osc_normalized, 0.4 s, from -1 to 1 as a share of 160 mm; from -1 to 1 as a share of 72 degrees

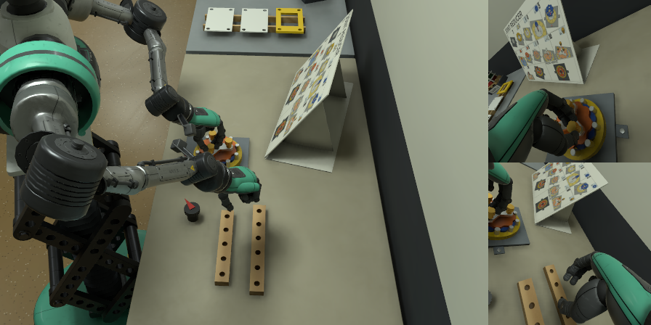R 359 -300 129, 3 1 -100, 94 35 3, 30, tips 15 24 124, 23 69 125, 6 70 125, -10 40 66, -22 39 60. L 355 -54 82, 4 1 -100, -97 -24 -4, 13, tips 14 -33 124, 23 -61 125, 6 -61 124, -9 -40 62, -21 -40 56. Base. Camera 141 -1041 1051, 21 67 -72, 95 -30 0

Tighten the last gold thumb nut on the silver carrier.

[0.000, 0.000, 0.000, 0.000, 0.000, 0.000, 0.38, 0.000, 0.000, 0.000, 0.000, 0.000, 0.000, 0.000, 0.000, 0.000, 0.000, 0.000, 0.000, 0.000, 0.000, 0.000, -0.001, -0.001, -0.002, 0.006, 0.004, -0.661, 1.00, 0.000, 0.011, 0.004, 0.006, -0.013, 0.004, 0.000, -0.010, 0.007, -0.006, 0.000, -0.017, -0.002, 0.001, -0.010, 0.000, 0.000, 0.000]
